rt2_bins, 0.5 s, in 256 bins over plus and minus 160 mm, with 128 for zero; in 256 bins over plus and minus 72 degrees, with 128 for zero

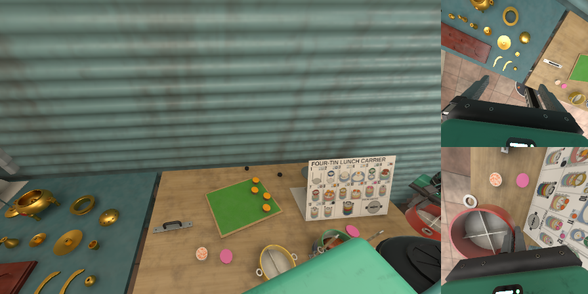R 192 -832 217, 1 0 -100, 99 13 1, 4. L 548 402 502, 0 0 -100, 0 -100 0, 110. Base. Head -20 40. Camera 133 -31 789, 72 -26 -65, -34 -94 0

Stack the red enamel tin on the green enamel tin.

0 145 207 184 128 129 114 254 128 128 128 128 128 128 0 128 128 128 128 128
